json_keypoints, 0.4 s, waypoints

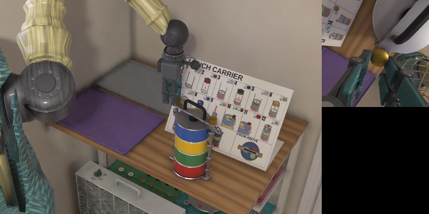R 320 -603 1129, 1 0 -100, -85 52 -1, 25. Base. Camera -882 -269 1985, 79 -20 -59, -23 -97 2
{"arm": {"points": [319.2, -602.9, 1248.8, 339.2, -614.8, 1129.0, 301.0, -591.5, 1128.7]}, "base": [0.0, 0.0, 0.000]}

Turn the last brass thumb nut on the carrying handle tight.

{"arm": {"points": [327.5, -615.4, 1248.2, 331.6, -636.4, 1128.3, 324.0, -595.3, 1128.2]}, "base": [0.1, 0.0, 0.000]}
